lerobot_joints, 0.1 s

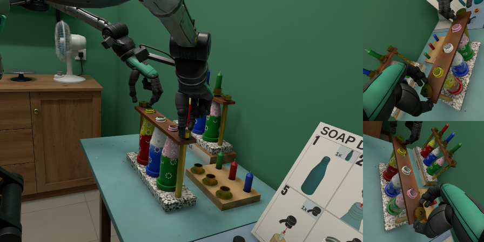R joints 119 53 -123 109 99 -37 1, 494 -130 214, 0 -1 -100, 65 76 -1, 39, tips 15 19 124, 24 73 126, 6 74 125, -10 40 66, -21 38 59. L joints 122 56 -126 116 82 -39 28, 487 140 213, -1 1 -100, -81 59 1, 39, tips 15 -20 125, 24 -74 125, 6 -74 126, -10 -40 66, -21 -40 59. Torso joints 293. Base. Camera 184 -679 435, 46 83 -31, 89 -45 9
{"right_j1.pos": 118.9, "right_j2.pos": 53.5, "right_j3.pos": -123.2, "right_j4.pos": 109.3, "right_j5.pos": 98.9, "right_j6.pos": -36.8, "right_j7.pos": 0.8, "right_grip.pos": 41, "right_thumb_x.pos": 15.2, "right_thumb_y.pos": 19.4, "right_thumb_z.pos": 124.4, "right_index_x.pos": 23.5, "right_index_y.pos": 73.5, "right_index_z.pos": 125.6, "right_middle_x.pos": 5.9, "right_middle_y.pos": 73.8, "right_middle_z.pos": 125.2, "right_ring_x.pos": -9.8, "right_ring_y.pos": 40.1, "right_ring_z.pos": 65.8, "right_little_x.pos": -21.4, "right_little_y.pos": 38.5, "right_little_z.pos": 59.0, "left_j1.pos": 121.5, "left_j2.pos": 55.9, "left_j3.pos": -125.5, "left_j4.pos": 115.7, "left_j5.pos": 81.6, "left_j6.pos": -38.6, "left_j7.pos": 27.7, "left_grip.pos": 40, "left_thumb_x.pos": 14.9, "left_thumb_y.pos": -20.0, "left_thumb_z.pos": 124.7, "left_index_x.pos": 23.8, "left_index_y.pos": -73.8, "left_index_z.pos": 125.5, "left_middle_x.pos": 6.0, "left_middle_y.pos": -73.7, "left_middle_z.pos": 125.6, "left_ring_x.pos": -9.6, "left_ring_y.pos": -40.3, "left_ring_z.pos": 66.0, "left_little_x.pos": -21.5, "left_little_y.pos": -39.6, "left_little_z.pos": 59.0, "t1.pos": 293.3, "forward.pos": 0.0, "left.pos": 0.0, "turn_left.pos": 0.0}

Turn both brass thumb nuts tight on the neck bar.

{"right_j1.pos": 111.4, "right_j2.pos": 52.8, "right_j3.pos": -115.0, "right_j4.pos": 101.1, "right_j5.pos": 117.5, "right_j6.pos": -45.0, "right_j7.pos": -33.8, "right_grip.pos": 41, "right_thumb_x.pos": 15.4, "right_thumb_y.pos": 19.4, "right_thumb_z.pos": 124.4, "right_index_x.pos": 23.5, "right_index_y.pos": 72.8, "right_index_z.pos": 125.1, "right_middle_x.pos": 5.8, "right_middle_y.pos": 73.9, "right_middle_z.pos": 125.2, "right_ring_x.pos": -9.9, "right_ring_y.pos": 40.0, "right_ring_z.pos": 65.7, "right_little_x.pos": -21.3, "right_little_y.pos": 39.0, "right_little_z.pos": 59.5, "left_j1.pos": 114.8, "left_j2.pos": 55.7, "left_j3.pos": -116.9, "left_j4.pos": 119.9, "left_j5.pos": 62.8, "left_j6.pos": -52.3, "left_j7.pos": 58.8, "left_grip.pos": 40, "left_thumb_x.pos": 14.4, "left_thumb_y.pos": -19.4, "left_thumb_z.pos": 124.7, "left_index_x.pos": 23.8, "left_index_y.pos": -74.2, "left_index_z.pos": 125.5, "left_middle_x.pos": 6.0, "left_middle_y.pos": -74.1, "left_middle_z.pos": 125.6, "left_ring_x.pos": -9.6, "left_ring_y.pos": -40.3, "left_ring_z.pos": 65.5, "left_little_x.pos": -21.0, "left_little_y.pos": -39.7, "left_little_z.pos": 58.6, "t1.pos": 292.2, "forward.pos": 0.0, "left.pos": -0.1, "turn_left.pos": 0.0}
